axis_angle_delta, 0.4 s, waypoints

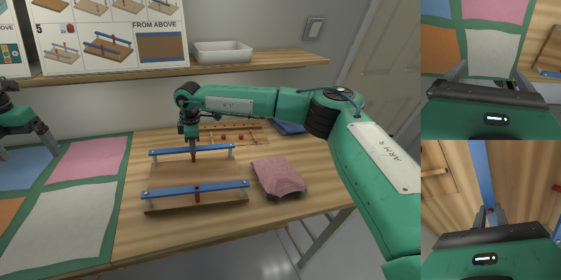R 655 -3 91, 1 0 -100, -100 -2 -1, 23. L 528 403 220, 0 0 -100, 1 -100 0, 110. Base. Head -7 38. Camera 141 -8 526, 78 -9 -61, -12 -99 0

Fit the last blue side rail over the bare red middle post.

right position: 0.0 0.0 -0.7; gripper: 0.0
left position: 0.0 0.0 0.0
